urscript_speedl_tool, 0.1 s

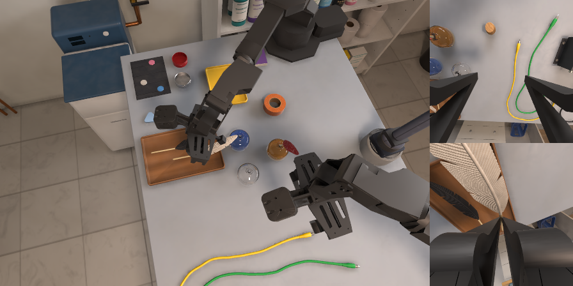R -50 678 255, -32 93 -18, -3 -20 -98, 3. L 196 587 107, -1 100 -3, 29 -3 -96, 66. Camera 772, 1 92 38, 100 -2 0

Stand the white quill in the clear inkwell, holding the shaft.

speedl(in_tool([0.085, -0.003, -0.036, -0.02, 0.53, 0.42]), a=5) # right
rq_move(254) # right
speedl(in_tool([0.000, 0.000, 0.000, 0.00, 0.00, 0.00]), a=5) # left
rq_move(0) # left
